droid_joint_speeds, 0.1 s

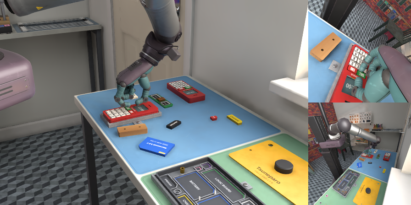R joints 51 80 55 83 138 -81 46, 448 -96 29, 0 0 -100, -83 55 0, 5, tips 17 33 106, 18 62 108, 7 44 72, -10 40 62, -22 40 56. Torso joints 745. Base. Camera -260 -647 450, 76 51 -41, 56 -83 0

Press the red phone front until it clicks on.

[0.04, -0.09, 0.05, 0.05, 0.05, -0.06, 0.01, 0.95, 0.000, 0.000, 0.000, 0.000, 0.000, 0.000, 0.000, 0.000, 0.000, 0.000, 0.000, 0.000, -0.001, -0.004, 0.010, 0.000, 0.000, 0.000, 0.00]
